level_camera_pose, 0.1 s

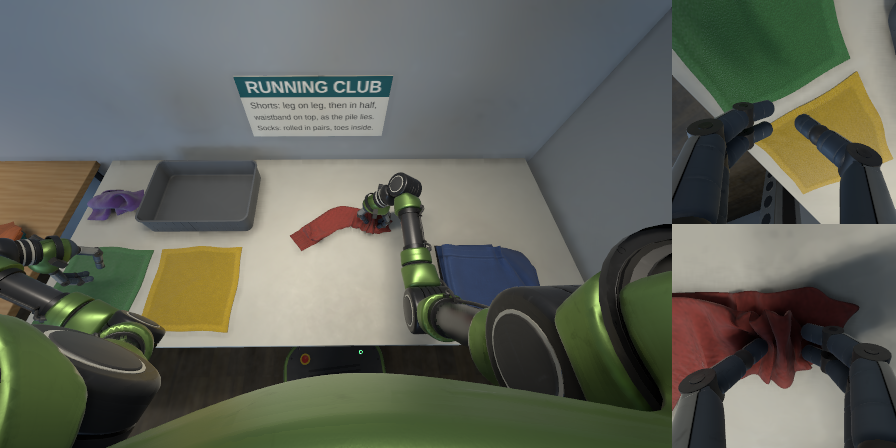R 138 837 473, 3 100 0, 98 -3 -19, 31, tips 0 -24 145, 12 25 147, -12 24 147. L -672 690 235, 0 100 0, 61 0 79, 20, tips 0 19 145, 12 -18 147, -12 -18 147. Base. Camera 1656, 0 87 48, 100 0 0
R534709368503600500598497481031t500500500i500500500m500500500 L332672309500600500561500579020t500500500i500500500m500500500 B500500500

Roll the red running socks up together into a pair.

R534710368503600500598497481030t500502500i500498499m500497500 L332673309500600500561500579020i500501500
